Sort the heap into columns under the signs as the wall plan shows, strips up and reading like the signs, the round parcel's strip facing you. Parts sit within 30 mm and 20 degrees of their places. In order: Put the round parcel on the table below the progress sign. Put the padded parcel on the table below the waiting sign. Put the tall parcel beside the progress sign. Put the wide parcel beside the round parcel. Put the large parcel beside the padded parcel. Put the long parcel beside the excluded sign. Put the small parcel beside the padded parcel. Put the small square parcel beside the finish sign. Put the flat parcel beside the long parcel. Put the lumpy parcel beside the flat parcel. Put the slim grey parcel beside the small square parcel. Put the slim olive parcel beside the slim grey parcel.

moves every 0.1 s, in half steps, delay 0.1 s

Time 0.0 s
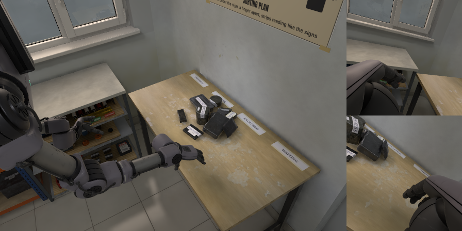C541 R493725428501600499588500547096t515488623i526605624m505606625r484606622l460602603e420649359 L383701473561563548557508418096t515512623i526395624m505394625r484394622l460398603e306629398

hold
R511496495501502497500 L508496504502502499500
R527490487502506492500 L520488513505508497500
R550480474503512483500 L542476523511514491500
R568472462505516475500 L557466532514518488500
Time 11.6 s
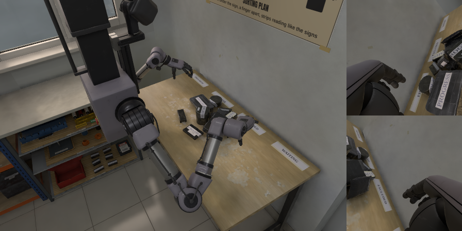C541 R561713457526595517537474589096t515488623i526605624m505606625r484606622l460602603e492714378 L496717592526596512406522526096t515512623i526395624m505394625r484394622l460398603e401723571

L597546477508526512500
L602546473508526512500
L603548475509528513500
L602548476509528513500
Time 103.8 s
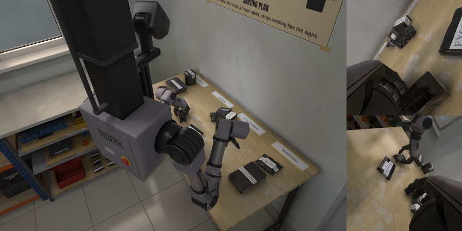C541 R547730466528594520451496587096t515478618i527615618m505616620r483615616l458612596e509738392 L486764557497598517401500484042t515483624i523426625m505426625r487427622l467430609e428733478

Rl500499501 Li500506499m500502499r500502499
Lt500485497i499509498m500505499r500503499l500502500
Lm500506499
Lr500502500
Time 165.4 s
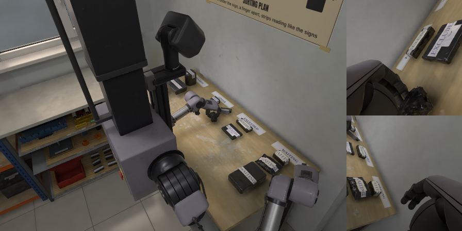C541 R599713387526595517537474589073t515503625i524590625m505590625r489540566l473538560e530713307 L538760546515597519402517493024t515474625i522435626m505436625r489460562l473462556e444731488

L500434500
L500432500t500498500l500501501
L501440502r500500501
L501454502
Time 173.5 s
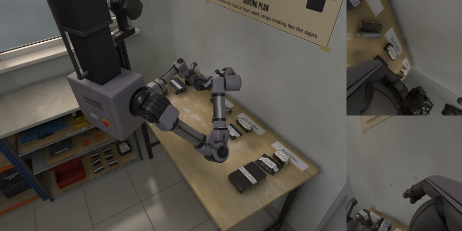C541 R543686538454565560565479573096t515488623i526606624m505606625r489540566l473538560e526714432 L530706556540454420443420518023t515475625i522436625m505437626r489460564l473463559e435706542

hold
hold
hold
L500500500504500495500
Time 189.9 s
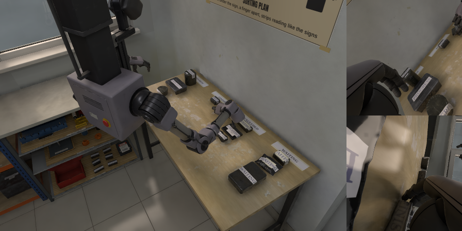C541 R555764558530554579406500535083t515499624i525596626m505597625r489541565l473538560e507727458 L426713613520595523406526476058t515490625i524417625m505417625r489460566l473463560e337714556

Rt500511500i499490500m500489500
Rt500501500i500501500m500498500
Rt501507500i500500501m500499500l500500499
Rt501514500i500497500m500497499r500500497l500500497
Rt501517500i500493500m500494499
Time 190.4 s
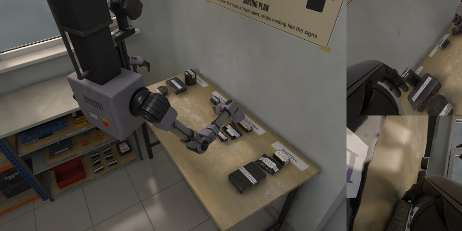C541 R555764558530554579406500535073t515504624i525592626m505591625r489541565l473538559e507727458 L426713613520595523406526476058t515490625i524417625m505417625r489460566l473463560e337714556

Rt500514500m500493500r500500497l500500498
Rt501515500i499491501m500491500r500500497l500500498
Rl500500498
Ri499491500r500500497l500500498
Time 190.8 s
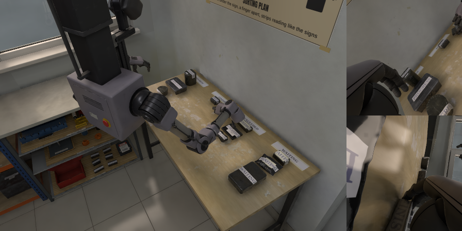C541 R555764558530554579406500535070t514506624i525591626m505589625r489541561l473538556e507727458 L426713613520595523406526476058t515490625i524417625m505417625r489460566l473463560e337714556

Rr500501497l500501498
hold
Rm500494499r500501498l500501498
R500498500
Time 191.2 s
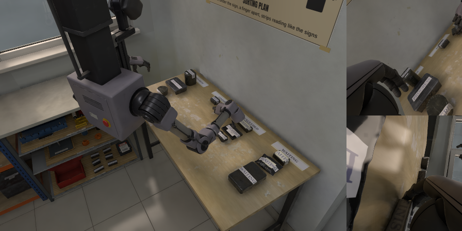C541 R555764558530554579407500535070t514505624i525591625m505589625r488542558l473539553e507727458 L426713613520595523406526476058t515490625i524417625m505417625r489460566l473463560e337714556

R497482499r500501498l500501498
R494464499498500501500
R488440501494502506500
R483430507490506514500
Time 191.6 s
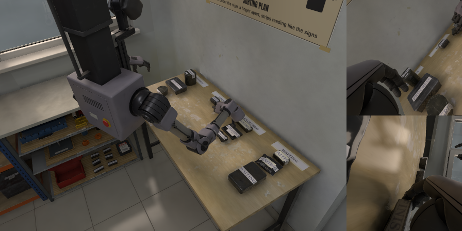C541 R554759558530555578407500536070t514505624i525591625m505588625r488543556l472540551e506727457 L426713613520595523406526476058t515490625i524417625m505417625r489460566l473463560e337714556

R476446521480512525500
R473478535473516535500
R470494541468520538500
R470498541465524538500
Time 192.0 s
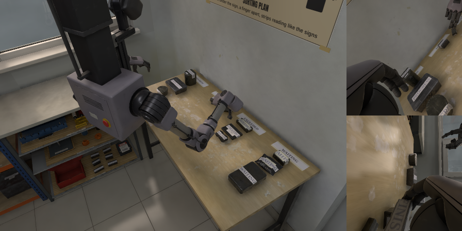C541 R549750562524572565411488545070t514505624i525591625m505588625r488543556l472540551e504726467 L426713613520595523406526476058t515490625i524417625m505417625r489460566l473463560e337714556

R468500543462526537500
R471500543463526534500
R471500543460528531500
R473500542461530528500
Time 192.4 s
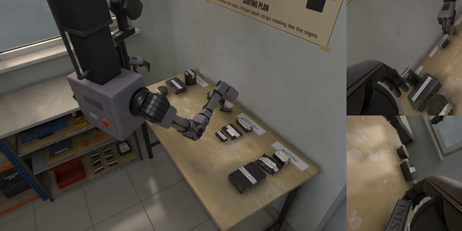C541 R542751570512591539426482565070t514505624i525591625m505588625r488543556l472540551e501720483 L426713613520595523406526476058t515490625i524417625m505417625r489460566l473463560e337714556

R470500541462530525500
R470504541461530524500
R475518538463528520500
R479532533467524515500
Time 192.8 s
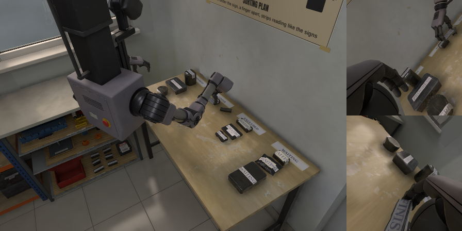C541 R535752578500600510445492583070t514505624i525591625m505588625r488543556l472540551e498710497 L426713613520595523406526476058t515490625i524417625m505417625r489460566l473463560e337714556

R486544519479514509500
R494548506492506503500
R500544500
R502532499
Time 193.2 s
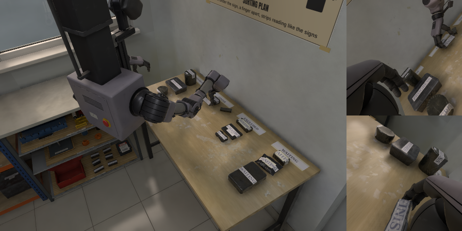C541 R533762581494600497453500588070t514505624i525591625m505588625r488543556l472540551e498705502 L426713613520595523406526476058t515490625i524417625m505417625r489460566l473463560e337714556

R500516500
R500506500
hold
hold
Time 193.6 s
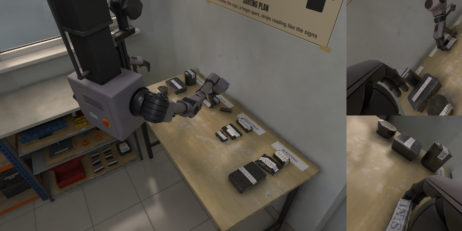C541 R533764581495600497453500588070t515505624i525591625m505588625r488543556l472540551e498705502 L426713613520595523406526476058t515490625i524417625m505417625r489460566l473463560e337714556

Rt501508500i500496500m500497500
Rt501500500i500500501m500499500
Rt500499500i500501500m500501500
Rt500499500m500501500
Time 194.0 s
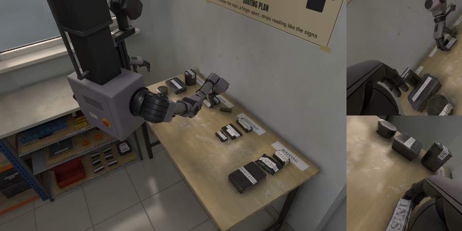C541 R533764581495600497453500588071t515504624i525592625m505588625r488543556l472540551e498705502 L426713613520595523406526476058t515490625i524417625m505417625r489460566l473463560e337714556

Rt500499500i500501500m500502500
Rt500499500i500501500m500502500
Rt500495500i500504500m500505500r500500501
Rt500493500i501505500m500507500r500498505l500499504
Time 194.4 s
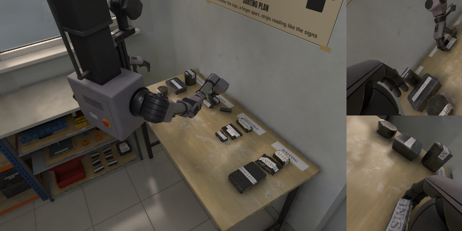C541 R533765581495600497453500588075t515503624i525594625m505591625r488543556l472540551e498706501 L426713613520595523406526476058t515490625i524417625m505417625r489460566l473463560e337714556

Ri500503500m500506500r500499505l501498505
Rr500499505l501498506
Rr500499505l500499504
Rr500499505l500500503
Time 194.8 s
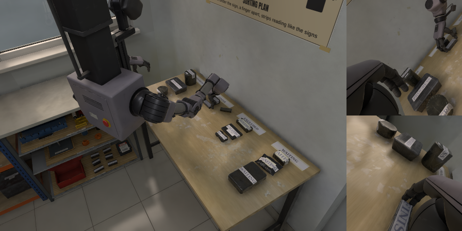C541 R533765581495600497453500588087t515496624i525598625m505597625r489541562l473538557e498706501 L426713613520595523406526476058t515490625i524417625m505417625r489460566l473463560e337714556

R501492502
R501476502
R503456501t500504500i500496500m500496500
R506436498500504500500t500507500i499493500m500493500
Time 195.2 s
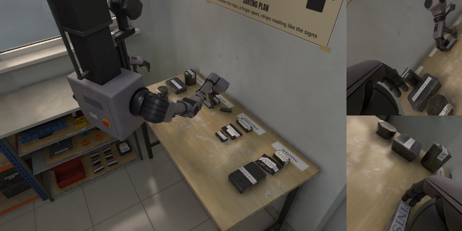C541 R533761581495600497453500588086t515496624i525597625m505597625r489540566l473538559e498706501 L426713613520595523406526476058t515490625i524417625m505417625r489460566l473463560e337714556

R518438491499516498500t500510500i499490500m500490500
R538458477501534497500t500510500i499490500m500489500
R552478463501546497500t500511500i499489500m500489500
R555486459498550497500t500502500i500499500m500499500
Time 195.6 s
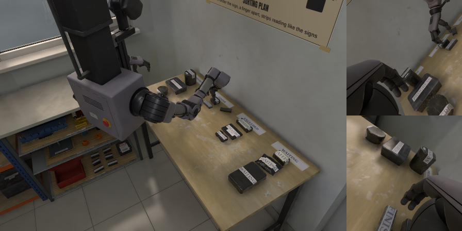C541 R539751578496600499468500595063t515508624i524585625m505585625r489540566l473538559e497711496 L426713613520595523406526476058t515490625i524417625m505417625r489460566l473463560e337714556

R556486461499552496500t500506500i500497500m500498500r500500499l500500499
R557484463499554496500t500501500i500498500m500497500r500500501l500500501
R557486463501552497500t500504500i500495500m500495500r500500501l500500501
R557486463501552497500t500503500i500498500m500498500
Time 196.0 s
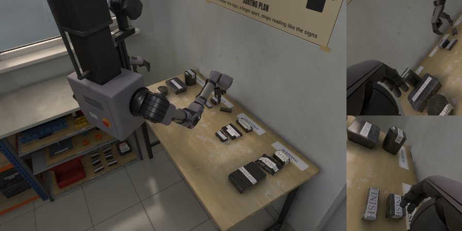C541 R551747570498600499506501600053t515513624i524581625m505580625r489540566l473538559e497717490 L426713613520595523406526476058t515490625i524417625m505417625r489460566l473463560e337714556

R548498468502544496500t501509499i500496500m500497499r500500498l500500498
R533522478501530497500t500501500i500499500m500499500r500500499l500500499
R517538486499518498500
R507536496r500500501l500500501
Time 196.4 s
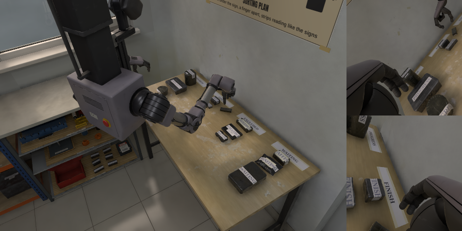C541 R560749564499600500534500594045t515518624i523578625m505578625r489540565l473538559e497720486 L426713613520595523406526476058t515490625i524417625m505417625r489460566l473463560e337714556

R500526500
R500514500
hold
hold
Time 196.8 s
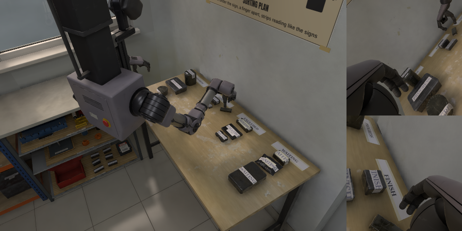C541 R560754563500600500535500594048t515515624i523578625m505578625r489540566l473538559e497721485 L426713613520595523406526476058t515490625i524417625m505417625r489460566l473463560e337714556

hold
hold
R498500501
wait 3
R500508500
R500516500
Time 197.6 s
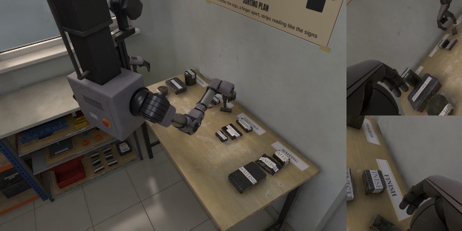C541 R560754563500600500535500594048t515515624i523578625m505578625r489540566l473538559e497721485 L426713613520595523406526476058t515490625i524417625m505417625r489460566l473463560e337714556

R500526500
R500532500
R500534500
R500534500502502499500
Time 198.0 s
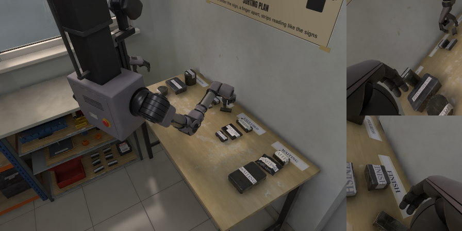C541 R560760564500600500535500594048t515515624i523578625m505578625r489540566l473538559e496721485 L426713613520595523406526476058t515490625i524417625m505417625r489460566l473463560e337714556

R500530500
R500524500
R500512500
hold
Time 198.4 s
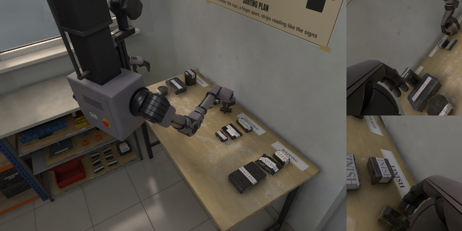C541 R560765564500600501536499593048t515515624i523578625m505578625r489540566l473538559e496722484 L426713613520595523406526476058t515490625i524417625m505417625r489460566l473463560e337714556

hold
Rt500502500i500498500m500498500
Rt500506500i500495500m500495500
Rt500509500i499492500m500492500
Rt500511500i499490500m500490500
Rt500511500i499489500m500489500
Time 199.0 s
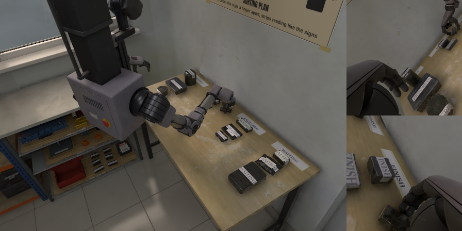C541 R560765563500600501536499593035t515522625i523572625m505572625r489540566l473538559e496722484 L426713613520595523406526476058t515490625i524417625m505417625r489460566l473463560e337714556

Rt500511500i499489500m500489500
Rt500502499i500499499m500500499
Rt501507497i500499498m500499498r500500499l500500499
Rt501513495i500496498m500497497r500500497l500500497
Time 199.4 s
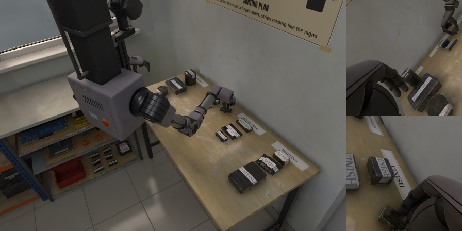C541 R560765564500600501536499593025t515526625i522566626m505566626r489540566l473538559e496722484 L426713613520595523406526476058t515490625i524417625m505417625r489460566l473463560e337714556

Rt501514496i500494499m500494498
Ri499493499m500493498r500500497l500500498
Ri499492498r500500497l500500498
Rl500500498
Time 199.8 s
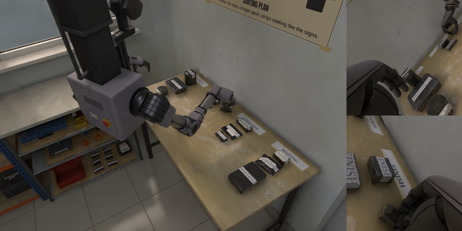C541 R560765564500600501536499593023t515528624i522566625m505566625r489540562l473538556e496722484 L426713613520595523406526476058t515490625i524417625m505417625r489460566l473463560e337714556

Rr500500497l500500498
hold
Rr500501497l500501498
hold
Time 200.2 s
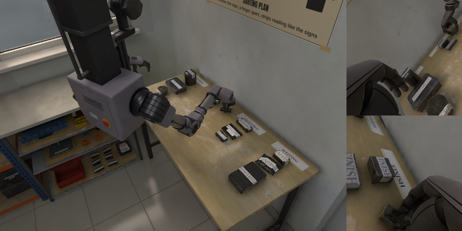C541 R560765564500600501536499593023t515528624i522566625m505566625r489540559l473538554e496722484 L426713613520595523406526476058t515490625i524417625m505417625r489460566l473463560e337714556

R500498500
R500484500r500501498l500501498
R500466500
R501450502
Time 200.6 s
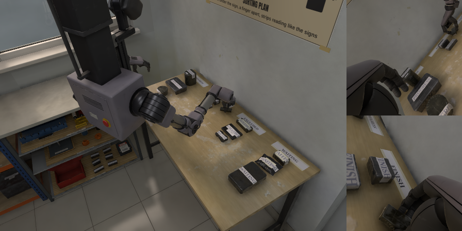C541 R560763563500600501536499593023t515528624i522566625m505566625r488542556l472539552e496722484 L426713613520595523406526476058t515490625i524417625m505417625r489460566l473463560e337714556

R501442502
R500446500
R500458500
R500476500
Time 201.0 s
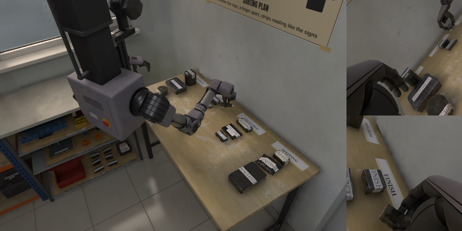C541 R560752563500600501536499593023t515528624i522566625m505566625r488542556l472540551e497721485 L426713613520595523406526476058t515490625i524417625m505417625r489460566l473463560e337714556

hold
R500500500498500501500
hold
hold
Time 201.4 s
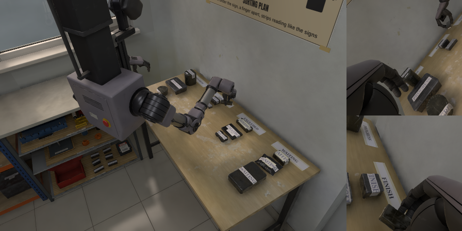C541 R560750564500600500536500593023t515528624i522566625m505566625r488542556l472540551e497720486 L426713613520595523406526476058t515490625i524417625m505417625r489460566l473463560e337714556

B500500499
B500500492
B500500478
B500500461
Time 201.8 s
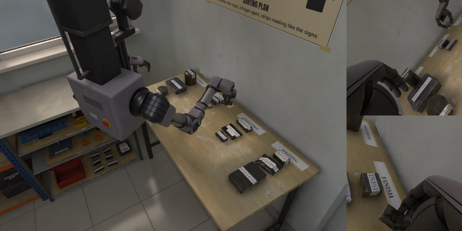C541 R561750561500600500537500593023t515528624i522566625m505566625r488542556l472540551e497720484 L428713613521595523406526478058t515490625i524417625m505417625r489460566l473463560e339714558

R503500498 B501500447
B501500437
B501500429
B500500427
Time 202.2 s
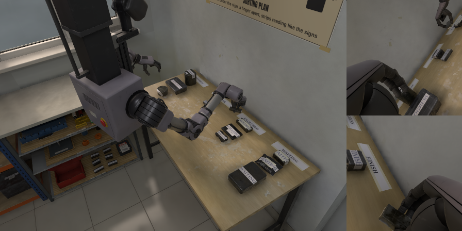C541 R575750537500600500552500586023t515528624i522566625m505566625r488542556l472540551e499720469 L452713609524595519404526493058t515490625i524417625m505417625r489460566l473463560e357714570

B500500430
B501500435
B501500447
B501500460
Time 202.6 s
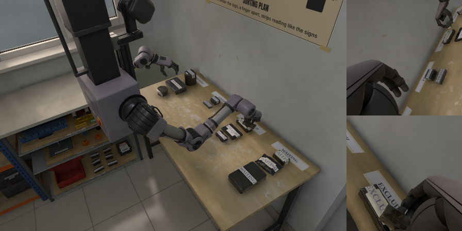C541 R586750503500600500567500574023t515528624i522566625m505566625r488542556l472540551e499720453 L479713599527595514404526512058t515490625i524417625m505417625r489460566l473463560e378714579

B500499475
hold
hold
hold
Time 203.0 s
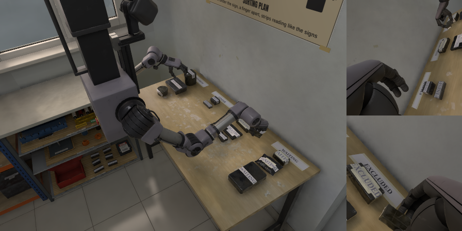C541 R588750492500600500572500569023t515528624i522566625m505566625r488542556l472540551e498720449 L488713594528595512405526518058t515490625i524417625m505417625r489460566l473463560e383714581

hold
hold
hold
hold
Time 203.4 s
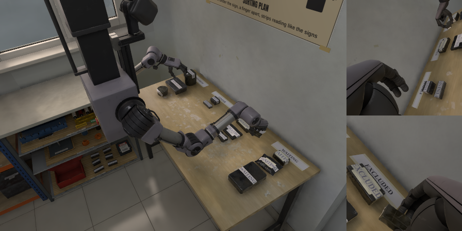C541 R588750493500600500572500570023t515528624i522566625m505566625r488542556l472540551e498720449 L487713594528595512405526518058t515490625i524417625m505417625r489460566l473463560e382714581

R500494500 L503500498494496502500
R500488500 L508498494485492503500t500503500i500496500m500496500
R500480500 L514498488473486503500t500507500i501493500m500493500
R498476504501500502500 L519498485463482505500t500510500i501490500m500490500
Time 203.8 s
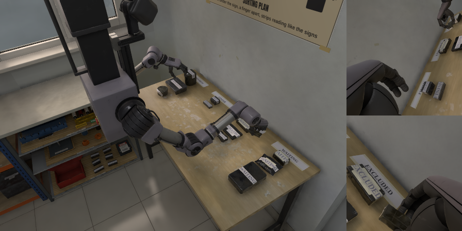C541 R588749493500600500572500570023t515528624i522566625m505566625r488542556l472540551e498720450 L489713593527596506404526512062t515491625i524415625m505415625r489460566l473463560e386715580

R491472508506502506500 L521500481454478506500t500511500i501490500m500489500
R483470514509502511500 L526498481451476509500t500511500i501489500m500489500
R474470519514502517500 L526500478449474510500t500511499m500489500
R470470524518504519500 L526500478449474510500i500497501
